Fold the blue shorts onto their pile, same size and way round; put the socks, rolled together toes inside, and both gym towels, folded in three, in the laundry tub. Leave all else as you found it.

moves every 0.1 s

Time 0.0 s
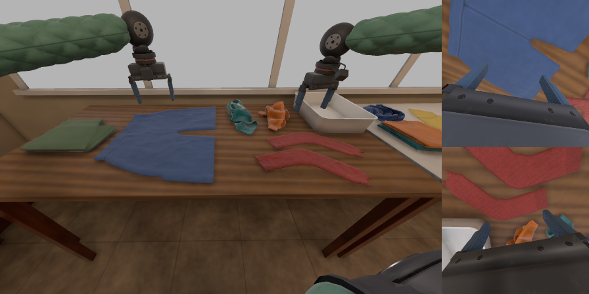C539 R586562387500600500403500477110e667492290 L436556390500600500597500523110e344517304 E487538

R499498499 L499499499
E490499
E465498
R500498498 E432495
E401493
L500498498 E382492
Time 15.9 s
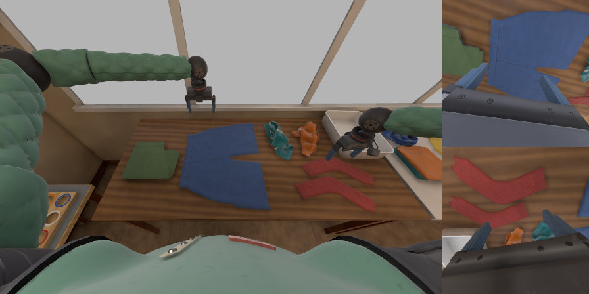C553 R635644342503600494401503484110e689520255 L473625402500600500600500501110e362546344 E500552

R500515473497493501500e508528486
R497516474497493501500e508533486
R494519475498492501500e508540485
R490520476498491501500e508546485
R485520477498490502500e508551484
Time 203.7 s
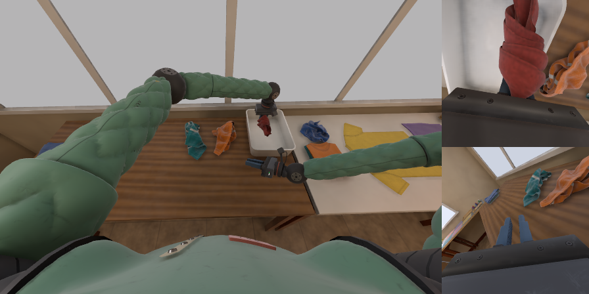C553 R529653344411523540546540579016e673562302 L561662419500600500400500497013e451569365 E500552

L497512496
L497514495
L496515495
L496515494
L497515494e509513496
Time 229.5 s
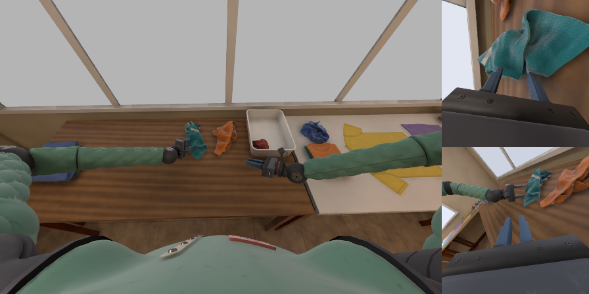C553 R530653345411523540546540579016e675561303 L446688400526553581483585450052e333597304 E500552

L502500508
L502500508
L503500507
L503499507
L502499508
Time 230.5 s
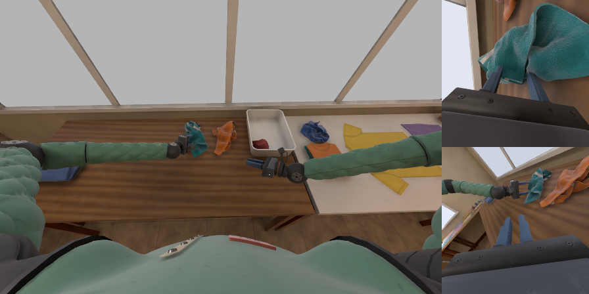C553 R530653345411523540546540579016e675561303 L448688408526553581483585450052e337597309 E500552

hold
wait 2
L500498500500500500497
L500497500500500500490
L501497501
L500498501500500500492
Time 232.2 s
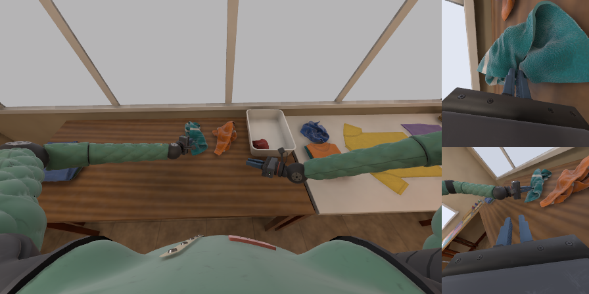C553 R530653345411523540546540579016e675561303 L448691409527553581483585450005e338599309 E500552

L499500499
L499499499
L499498499
L500497499
hold
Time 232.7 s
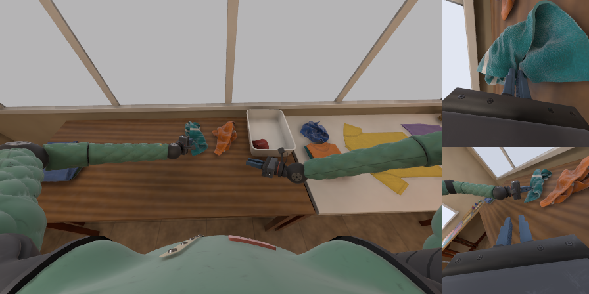C553 R530653345411523540546540579016e675561303 L448691409527553580483585450005e338599309 E500552

hold
hold
L499495499497499501500
L498491498494499502500
L495485497491499503500
L493483495489499504500
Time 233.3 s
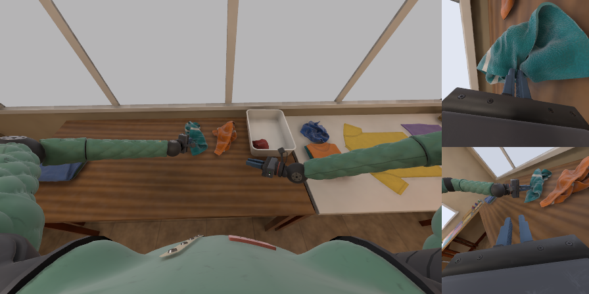C553 R530653345411523540546540579016e675561303 L447688409524560576482580443005e338593312 E500552

L491481495488498504500
L490481494488498504500e501466515
L489482495488498503500e502465515
L490484495488498503500
L489486495487497503500
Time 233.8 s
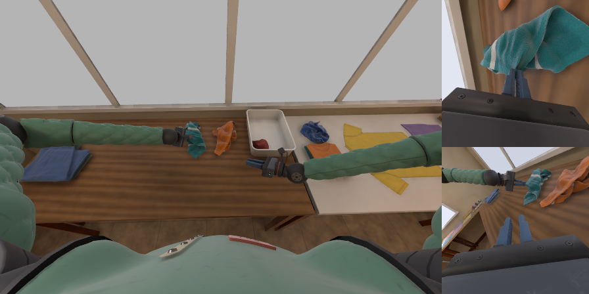C553 R530653345411523540546540579016e675562303 L442679406518576563480565427005e336576317 E500552

L489486495487496503500
L488486494487496503500
L487487494487496503500
L485486494487496503500
L484486494487497503500
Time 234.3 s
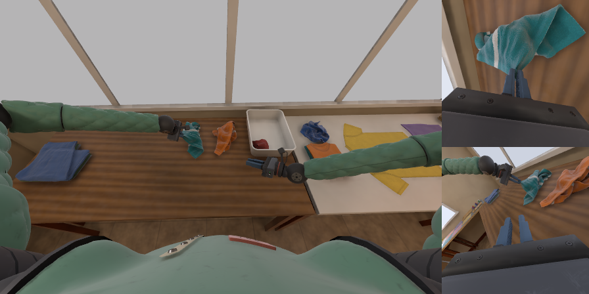C553 R530653345411523540546540579016e675561303 L436672404510589544483545412005e336563320 E500552

L483485494487497503500
L483486494488496503500
L487488495490497502500e504485506
L491491495493498501500e505490506
L496494497496499501500e504496505
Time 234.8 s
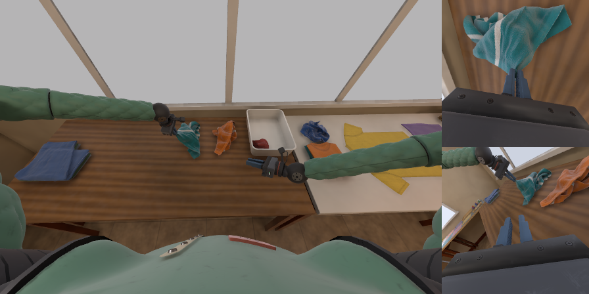C553 R530653345411523540546540579016e675561303 L429666401504596527486527405005e336553320 E500552

hold
hold
hold
hold
hold
hold
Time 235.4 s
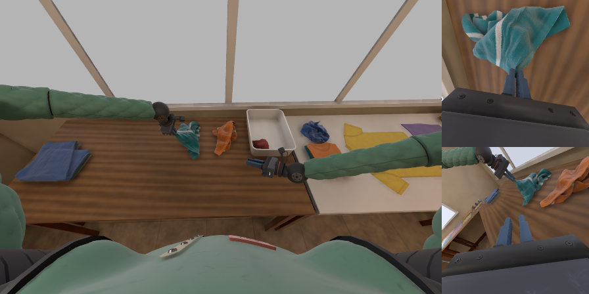C553 R530653345411523540546540579016e675561303 L428665401504597525486526404005e336553320 E500552

hold
hold
hold
L495500499
L489501498
L484501497
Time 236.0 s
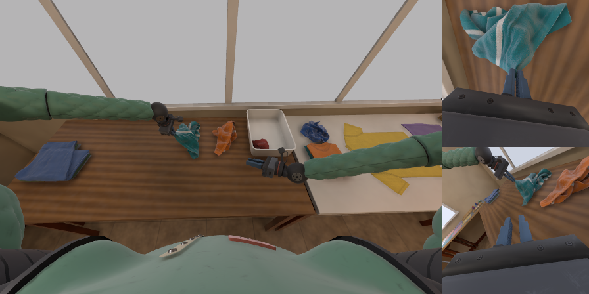C553 R530653345411523540546540579016e675561302 L425666401504597525486526404005e335553319 E500552

L481501497
L479501497
L478502497
L479502497
L479502497e496499495
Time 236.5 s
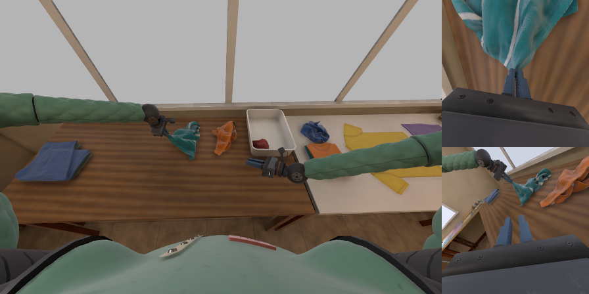C553 R530653345411523540546540579016e675561303 L415668400504597525486526404005e330554312 E500552

Re497498506 L479501497
L480501497e495501493
L480501497
L479504496
L479501497
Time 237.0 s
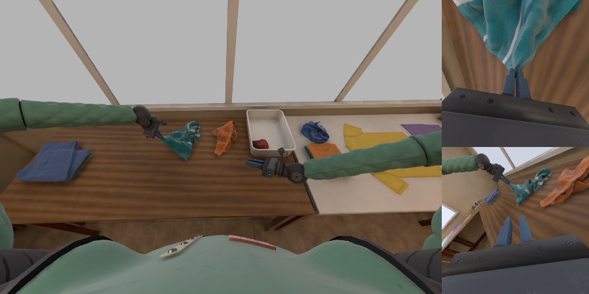C553 R530653345411523540546540579016e675561303 L404670399504597525486526404005e325554306 E500552

L480501497
L479501497
L481501497
L485501497
L489501498e501498502
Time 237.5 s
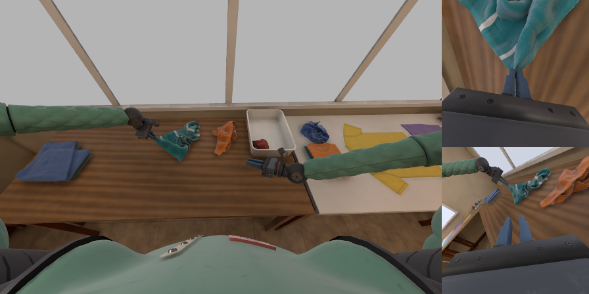C553 R530653345411523540546540579016e675561303 L394671398504597525486526404005e322555300 E500552

L495500498e503499505
L499498499
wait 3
L501498499
hold
L502498499
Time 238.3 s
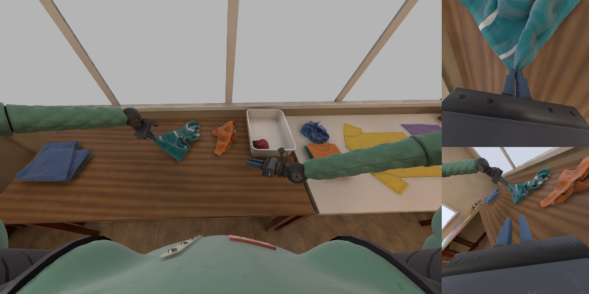C553 R530653345411523540546540579016e675561303 L393671398504597525486526404005e321554299 E500552

hold
hold
hold
hold
R498500499501499499500
R495501499503497497500
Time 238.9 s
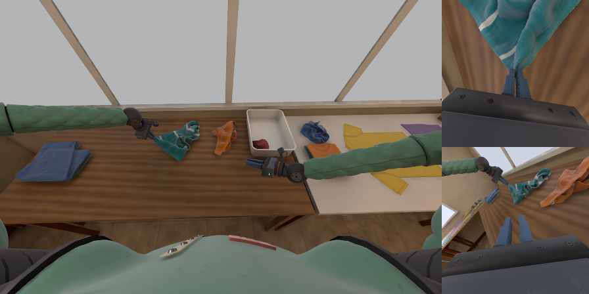C553 R530654345411524539546539580016e675561304 L394671398504597525486526404005e321554299 E500552

R492503500505495494500e491501513
R488505501507492492500e492503513
R485507501509489490500e488504517
R482509501511487488500e486503521
R479511502514485487500e483504525
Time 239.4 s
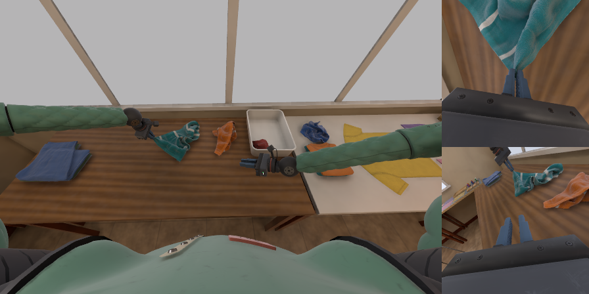C553 R522658346410534527535518592016e671563310 L394671398504597525486526404005e321554299 E500552

R478511503516483486500e480504527
R475512502518480484500e476505530
R473512503519478483500e473506532
R472512503520476483500e472507532
R471511505522474483500e468509533
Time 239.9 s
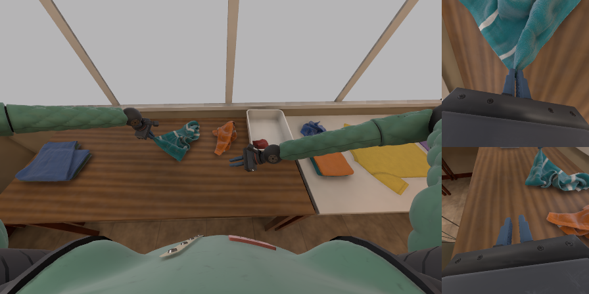C553 R509665349416554507495479598016e661567322 L394671398504597525486526404005e322554299 E500552

R472511507523473483500e465507535
R471509509524471483500e462506536
R471506511525470483500e461508534
R472504512524469484500e460511531
R472503513523467484500e458514530
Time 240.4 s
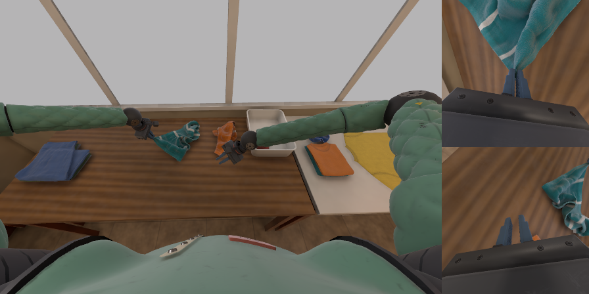C553 R494670355436577495437452561016e643572337 L394671397504597525486526404005e322554299 E500552

R473502513522468485500e456515528
R473502512521468486500e455516526
R473500511519468486500e455519523
R472498511517467487500e454521521
R473496509515469488500e455521518
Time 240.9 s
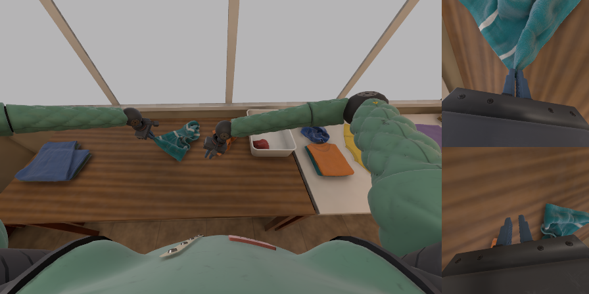C553 R479670362461592493408461497016e622580350 L394671397504597525486526404005e322554298 E500552

R473494509514469488500e455520516
R474491508512471489500e455519514
R476489506510473489500e458519511
R478488505508474490500e460518509
R480488504507476491500e461517507
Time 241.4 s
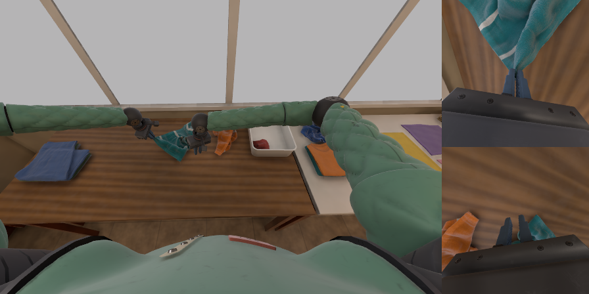C553 R466666366483598497418484444016e601589356 L395671397504597525486526404005e322554298 E500552

R482488503506479492500e463514506
R484487502504481492500e468514504
R486487501503483493500e469513503
R488490500502486494500e473512502
R490491499502488495500e476509502
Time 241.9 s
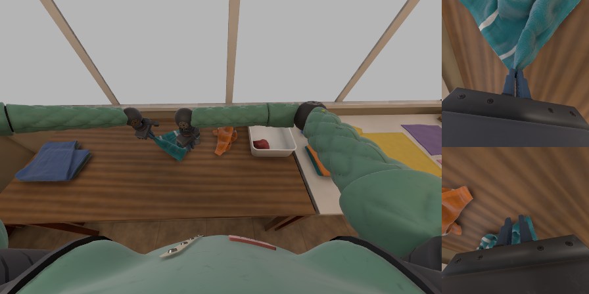C553 R458660367496600499439497421016e587595358 L395671397504597525486526404005e323553299 E500552

R492493498501490496500e480508501
R494495498501493497500e484507500
R497497499500496499500e489505500
R499498499500498500500e493503500
hold
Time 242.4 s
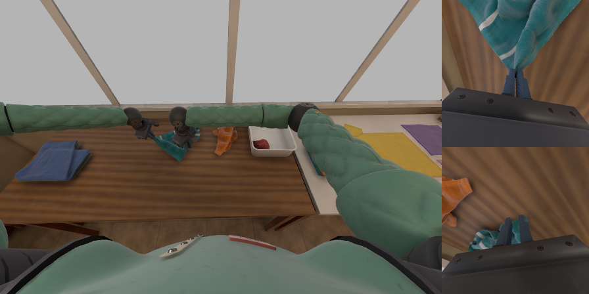C553 R455659367500600500447500415016e581597358 L395671397504597525486526404005e323554299 E500552

R501498499
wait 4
R502498499
R503498499
hold
hold
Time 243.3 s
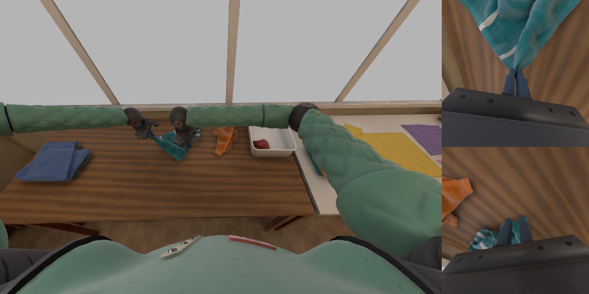C553 R456659367500600500447500415016e582597358 L395671397504597525486526404005e323554299 E500552

hold
R497504499500500500505
R492511500500500500513
R487518502
R485523503501500500510
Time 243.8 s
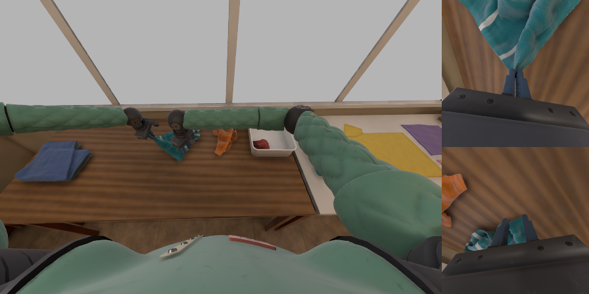C553 R451665368500600500447500415037e578599357 L395671397504597525486526404005e323554299 E500552

R484525502
R484525502500500500509
R484524503500500500500
R484524503501500500504
R488518502
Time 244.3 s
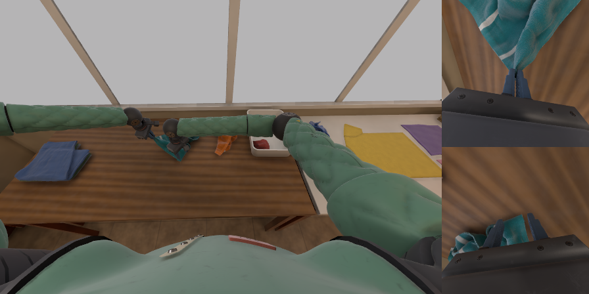C553 R443679370501600500447501415051e568607355 L395671397504597525486526404005e323554299 E500552

R491512500e484505498
R496505500
hold
hold
hold
R499501501
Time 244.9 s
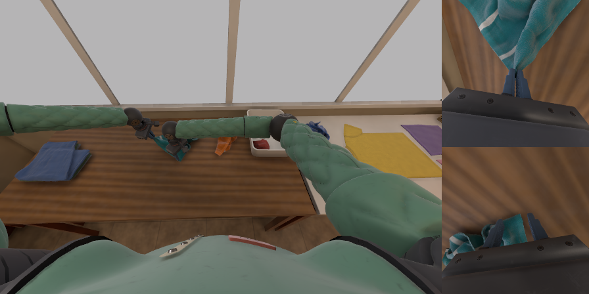C553 R441681370500600501447501415051e565608355 L395671397504597525486526404005e323554299 E500552

R495504503
R492507505500499500500
R490508506500499500497
R490509507500499500500
R490509506
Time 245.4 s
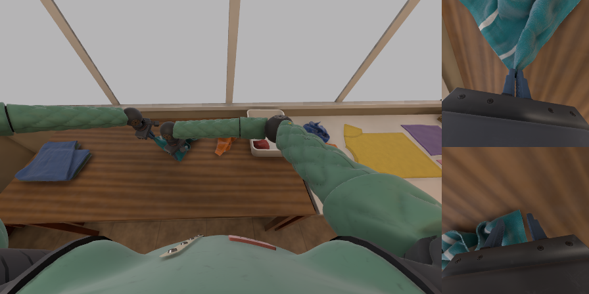C553 R436686373501600500448501415048e560609354 L395671397504597525486526404005e323554299 E500552

R491510506500499501500
R493511506500498501500
R495513504
R496514502501499500500
R497515501
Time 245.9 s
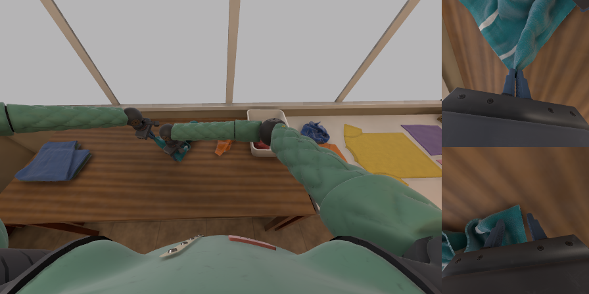C553 R432693376500600500450500414048e554612352 L395671397504597525486526404005e323554299 E500552

R499515501
R500512500e490505497
R501507500
R501504499
hold
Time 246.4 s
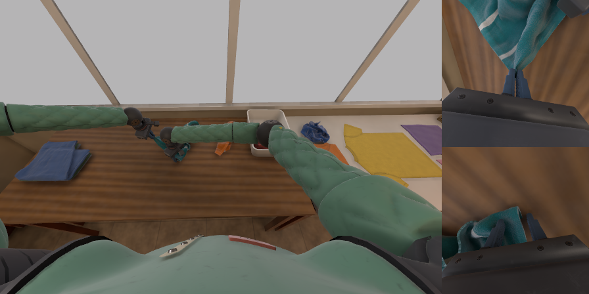C553 R432698377501600501450501414047e552614352 L395671397504597525486526404005e323554299 E500552

hold
hold
R502503500499500501491
R502503500499500501484
R502503501
R502503500499500501483
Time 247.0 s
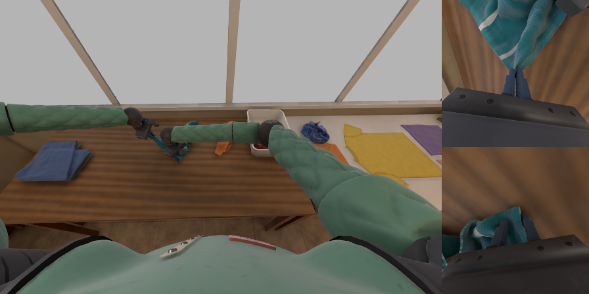C553 R432698378501600501450502414031e552613352 L395671398504597525486526404005e323554299 E500552

hold
R501503498499500501491
R502503499
R502503499499500500494
hold
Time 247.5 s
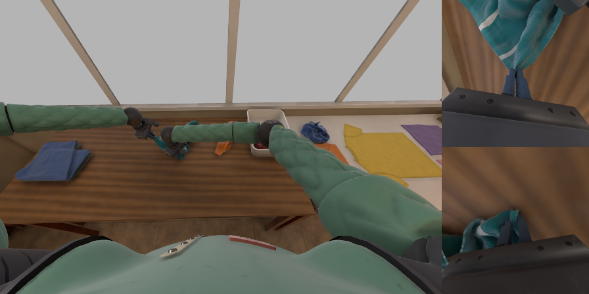C553 R432698378501600501450501414013e553613352 L395671397504597525486526404005e323554299 E500552

R502503500499500501494
R502503500500500501494
R502503500500500500494
R502503500500500500494
R502504500500500501494
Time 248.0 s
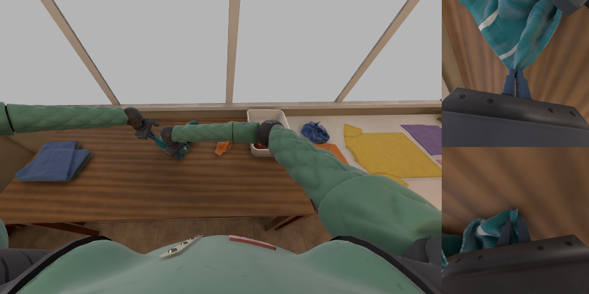C553 R432698379501600500450501414011e553613352 L395671398504597525486526404005e323554299 E500552

hold
R502503500500500500500
hold
hold
hold
hold
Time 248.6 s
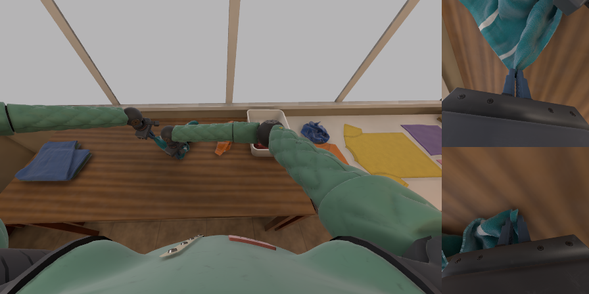C553 R432698379501600500450500413011e553613352 L395671398504597525486526404005e323554299 E500552

R504496501501498500500 L502496498
R506486502502497500500 L502493498499501501500
R508476503503495500500 L503488499
R509467503503494500500e506481509 L505484499498501500500
R510463505503494500500 L506481497498501500500
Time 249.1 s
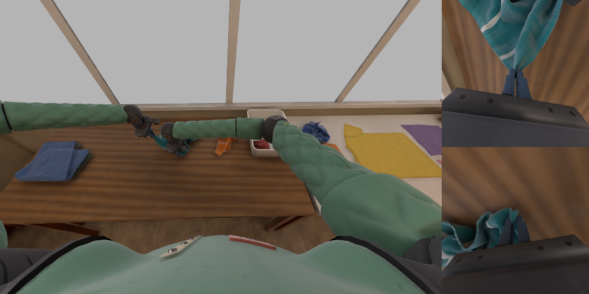C553 R435689380500600504456504410010e557608354 L396667397504597524485524404005e323552298 E500552

R510463506503495500500 L506480497498501501500
R510464506502495500500 L506479498
R510464506502495500500 L506479499499501500500
R511465507502495500500e506480508 L505479499498500500500
R511466508502494499500e502488505 L505479499e504492507
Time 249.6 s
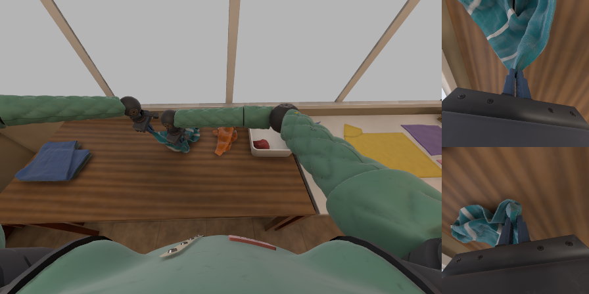C553 R440671384500600509465508407010e564597359 L399657397503598521484521404005e322549298 E500552

R511465508502494499500e505479507 L506477500499498500500
R513466508502494499500 L506476500499496500500
R513464510502494499500 L507474500499496500500
R514466509502494499500 L507474501499496500500
R513467509502494500500 L507473502500496500500
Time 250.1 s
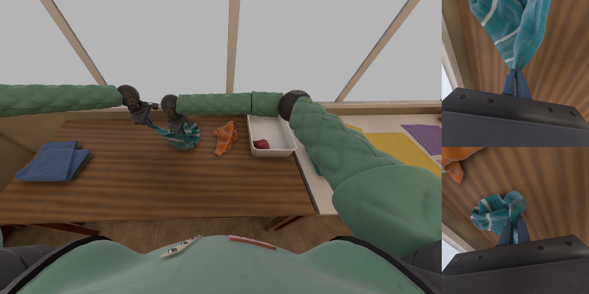C553 R446653389500599512476512404010e571586363 L401645398503598519489520403005e323544298 E500552

R514467510502495500500 L507473502499496501500
R513467509501495499500 L507473502499496501500e505490508
R513466510501495499500e504479504 L507472503500496500500e506490509
R512467510501495499500 L506472503499497500500e505492508
R512466510502495499500 L506470503499497500500e507491510
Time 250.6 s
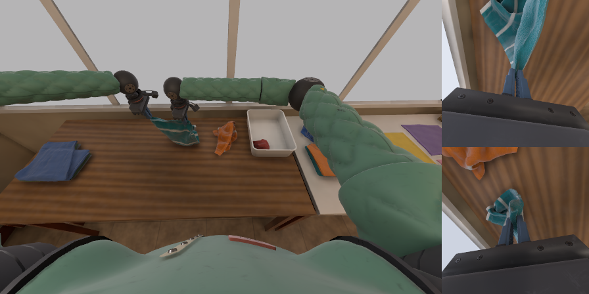C553 R452636395500599515485514402010e577575364 L404631399501598518496519402005e323539298 E500552

R512466509502494499500 L506470502499496500500
R512465510502494499500 L507469503500496500500
R510464509501495500500 L507469503500496500500
R508465509501496500500 L506470503499497500500
R508465508501497499500 L505469504e507489509
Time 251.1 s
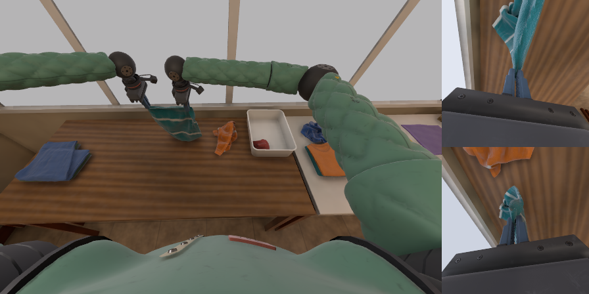C553 R457618400499598517495517402006e582565365 L407616402500598517503517402005e324534299 E500552

R507464508501498499500 L505467504e508487509
R507464508500498500500e497481502 L505467504
R508464508 L506466505
R508462508500499500500 L506465506
R507465507500498499500 L505467505
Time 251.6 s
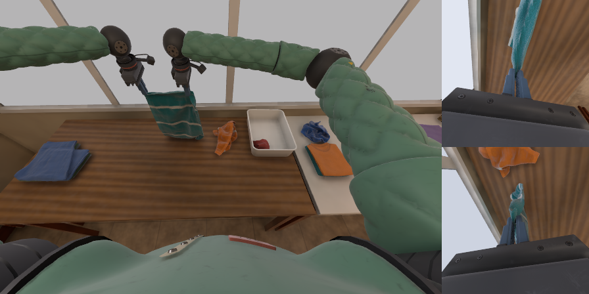C553 R460599405499598517498517402006e584553365 L410599405500599517503517401005e326527301 E500552

R506464508 L505465505
R505463507500498499500 L504465506e509487510
R505463506 L504465506
R505464505500498500500 L504464505
R504464505 L503464504
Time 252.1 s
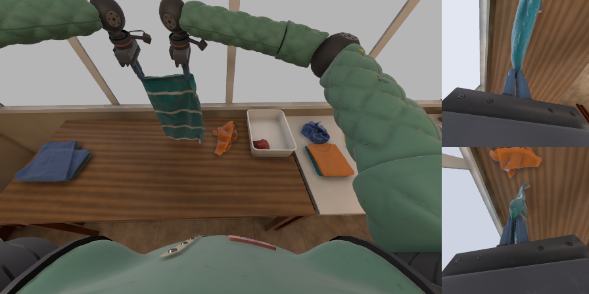C553 R462581409499599517502517402006e583544365 L412581408500599517503517401005e329521302 E500552

R503462505501499500500e490481500 L501463504e509489509
R502463503 L501464503e509487508
R501461503 L500463503e509486507
R501463503 L500463503
R501464502 L500464503
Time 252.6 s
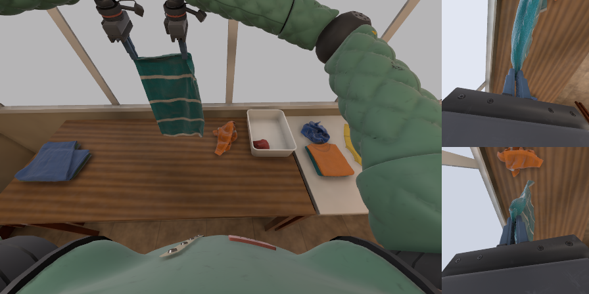C553 R462562412499598518503518402006e581533365 L411562411500599517503517401005e331514303 E500552

R502472501 L501471501
R502481500 L501480500
R502489499 L501488499
R501495499 L501495499
hold
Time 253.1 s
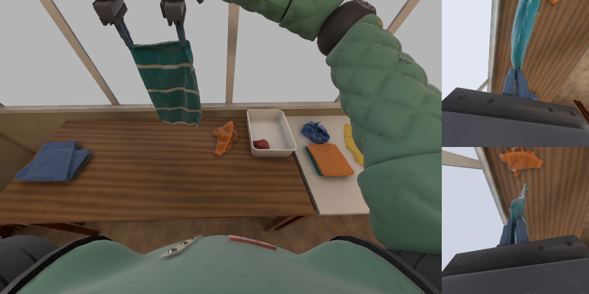C553 R462553413499598518503518402006e580529364 L412553412500599517503517401005e332511303 E500552

hold
hold
hold
hold
hold
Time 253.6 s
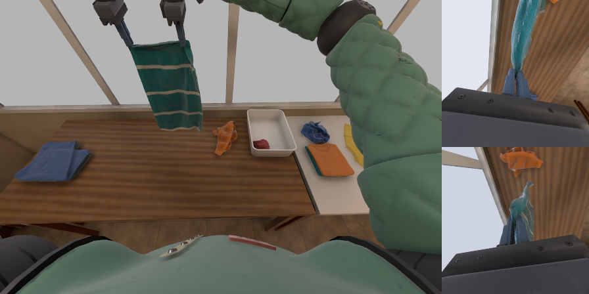C553 R462553413499598518503518402006e580529364 L412553412500599517503517401005e333511303 E500552

hold
hold
hold
hold
hold
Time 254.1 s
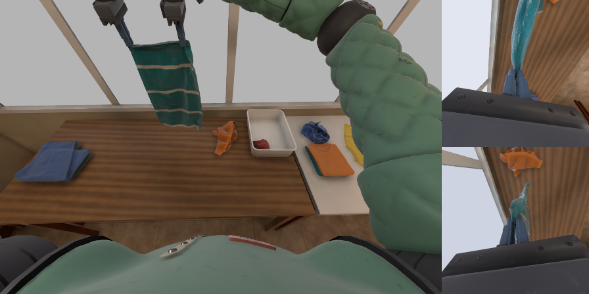C553 R462553413499598518503518402006e580529364 L412553412500599517503517401005e333511303 E500552

hold
hold
hold
hold
hold
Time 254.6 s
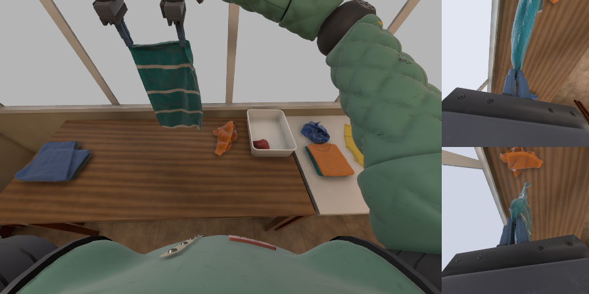C553 R462553413499598518503518402006e580529364 L412553412500599517503517401005e333511303 E500552

hold
hold
hold
hold
hold
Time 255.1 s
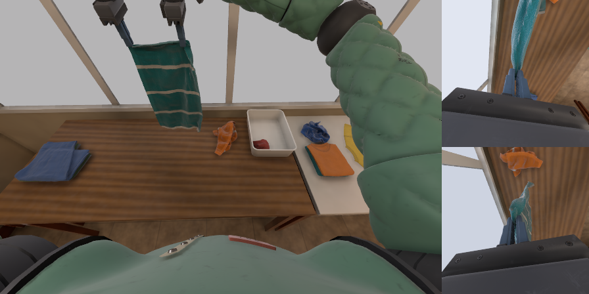C553 R462553413499598518503518402006e580529364 L412553412500599517503517401005e333511303 E500552

hold
hold
hold
hold
hold
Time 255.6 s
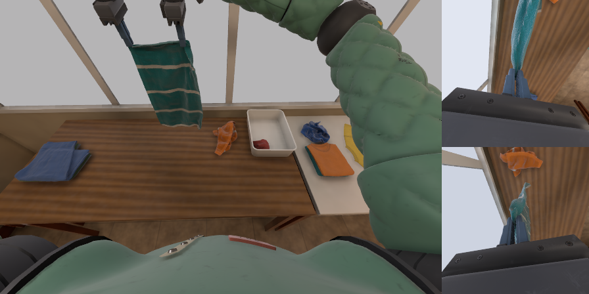C553 R462553413499598518503518402006e580529364 L412553412500599517503517401005e333511303 E500552

hold
hold
hold
hold
hold
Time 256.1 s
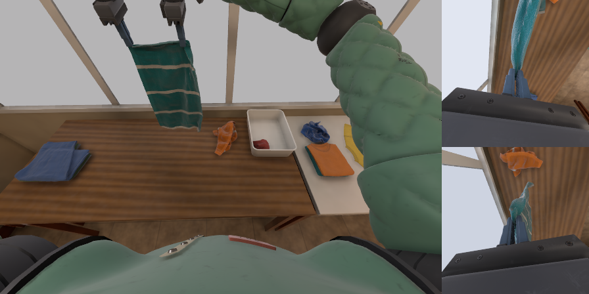C553 R462553413499598518503518402006e580529364 L412553412500599517503517401005e333511303 E500552

hold
hold
hold
hold
hold
